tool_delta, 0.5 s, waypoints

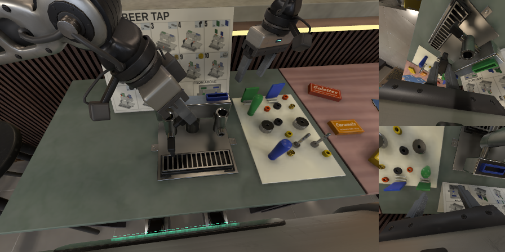R 177 275 376, -13 99 -1, -88 -12 -46, 74. L -5 240 197, 49 87 5, -44 20 88, 17. Base. Head -6 55. Camera 428, 0 82 57, 100 0 0

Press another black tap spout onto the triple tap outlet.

R489433553515504538500 L507481528500523587498 B500500500 E499500
